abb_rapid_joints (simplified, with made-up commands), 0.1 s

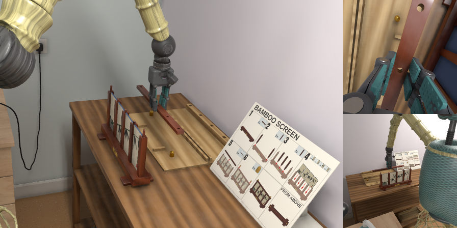R joints 137 4 -22 114 29 -26 90, 639 -427 192, 1 0 -100, -71 70 -1, 25. Torso joints 737. Base. Camera -718 -955 849, 85 30 -43, 37 -92 10
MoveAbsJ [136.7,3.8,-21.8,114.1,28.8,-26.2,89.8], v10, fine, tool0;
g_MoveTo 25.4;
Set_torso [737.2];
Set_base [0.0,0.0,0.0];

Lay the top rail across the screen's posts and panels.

MoveAbsJ [141.7,1.3,-21.6,121.1,29.5,-25.2,90.0], v400, fine, tool0;
g_MoveTo 0.0;
